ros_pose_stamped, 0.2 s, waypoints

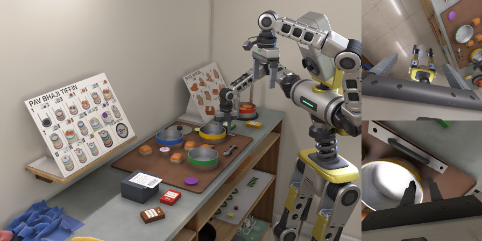R 272 -473 42, 1 0 -100, -99 10 -1, 30. L 389 109 508, 0 0 -100, 0 -100 0, 110. Base. Camera 1079 1347 928, -27 -88 -38, -96 30 0
right_pose: {position: {x: 0.2715, y: -0.4734, z: 0.0421}, orientation: {x: -0.669, y: 0.743, z: -0.002, w: 0.002}}
right_gripper: {position: 0.0301}
left_pose: {position: {x: 0.3889, y: 0.1092, z: 0.5078}, orientation: {x: 1.000, y: 0.001, z: 0.000, w: 0.000}}
left_gripper: {position: 0.1100}
base: {forward: 0.0000, left: 0.0000, turn_left: 0.000}

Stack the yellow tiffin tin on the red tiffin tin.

right_pose: {position: {x: 0.2715, y: -0.4734, z: 0.0431}, orientation: {x: -0.669, y: 0.743, z: -0.003, w: 0.002}}
right_gripper: {position: 0.0001}
left_pose: {position: {x: 0.3888, y: 0.1093, z: 0.5078}, orientation: {x: 1.000, y: 0.001, z: 0.000, w: 0.000}}
base: {forward: 0.0000, left: 0.0001, turn_left: 0.000}
